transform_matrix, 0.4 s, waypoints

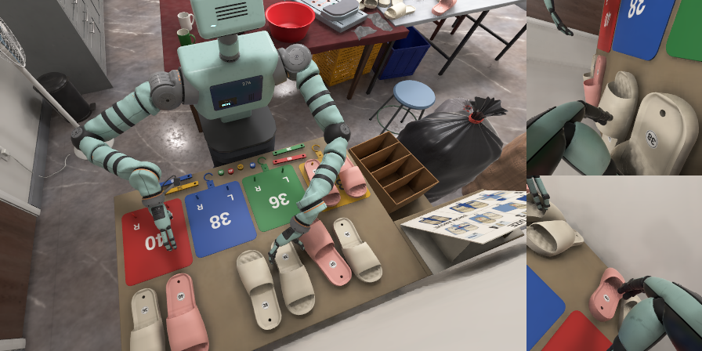R 477 -341 926, 20 -1 -98, 98 -1 20, 81, tips 12 -18 99, 18 97 100, 3 98 101. L 654 -2 871, 53 0 -85, -2 100 -1, 81, tips 13 17 100, 18 -92 103, 4 -96 102. Base. Camera 804 -139 1715, -48 16 -86, 32 95 0
right matrix: 0.012 0.980 0.200 0.477 1.000 -0.011 -0.006 -0.341 -0.003 0.201 -0.980 0.926; gripper: 0.081; thumb: 0.012 -0.018 0.099; index: 0.018 0.097 0.100; middle: 0.003 0.098 0.101
left matrix: -0.846 -0.017 0.532 0.654 -0.021 1.000 -0.002 -0.002 -0.532 -0.012 -0.846 0.871; gripper: 0.081; thumb: 0.013 0.017 0.100; index: 0.018 -0.092 0.103; middle: 0.004 -0.096 0.102
base: 0.000 0.000 0.000

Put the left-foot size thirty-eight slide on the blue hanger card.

right matrix: 0.012 0.980 0.201 0.477 1.000 -0.011 -0.005 -0.342 -0.003 0.201 -0.980 0.925; thumb: 0.012 -0.019 0.099
left matrix: -0.849 -0.026 0.528 0.654 -0.028 1.000 0.006 0.000 -0.528 -0.010 -0.849 0.815; index: 0.018 -0.095 0.100; middle: 0.004 -0.095 0.102
